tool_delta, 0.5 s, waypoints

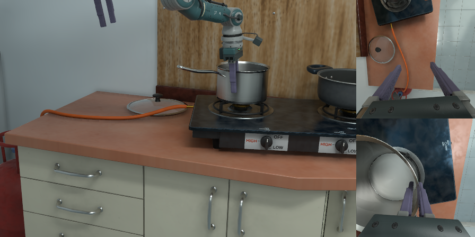R 191 371 1528, 10 99 2, -42 6 -91, 11. L -224 169 1586, 20 98 0, -21 4 -98, 80. Camera 545, 1 30 95, 100 -2 0

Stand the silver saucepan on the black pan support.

R504506404501500499530 L501500500500500500500
